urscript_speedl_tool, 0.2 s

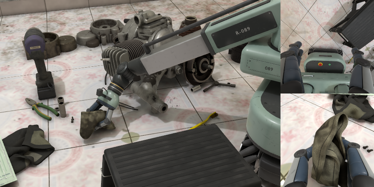R -202 849 1091, -53 63 -58, -76 -5 64, 13, tips 0 -13 143, 12 15 147, -12 20 146. L 338 370 526, 0 100 0, -85 0 53, 126, tips 0 75 145, 12 -74 147, -12 -74 147. Camera 895, -2 54 84, 100 3 0

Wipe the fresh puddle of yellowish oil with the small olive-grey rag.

speedl(in_tool([-0.019, 0.003, 0.063, 0.00, 0.00, 0.00]), a=5) # right
rq_move(254) # right
set_thumb([0.000, 0.000, 0.000]) # right
set_index([0.000, 0.005, 0.005]) # right
set_middle([0.000, 0.000, 0.000]) # right
speedl(in_tool([0.000, 0.000, 0.000, 0.00, 0.00, 0.00]), a=5) # left
rq_move(0) # left
set_thumb([0.000, 0.000, 0.000]) # left
set_index([0.000, 0.000, 0.000]) # left
set_middle([0.000, 0.000, 0.000]) # left
